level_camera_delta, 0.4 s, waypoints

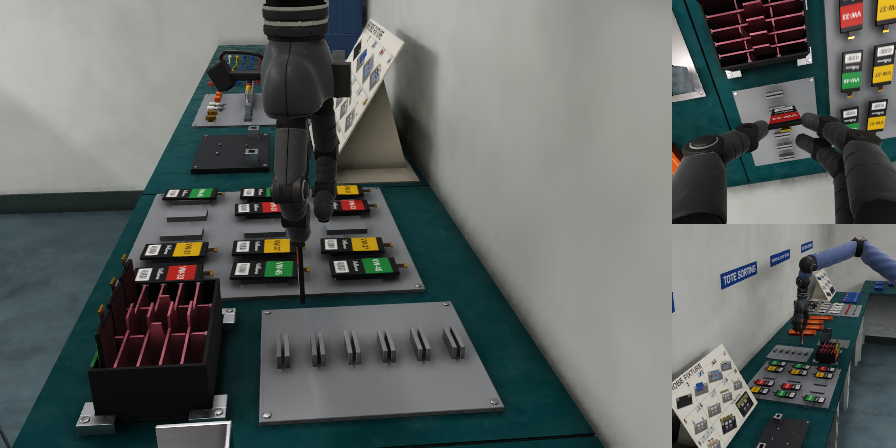R -33 253 629, 2 100 2, 14 -2 99, 37, tips 0 -31 176, 15 31 178, -15 27 177. Camera 416, 0 39 92, 100 0 0

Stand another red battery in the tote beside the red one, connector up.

R336488522501503502485t500503499i500494499m500500500
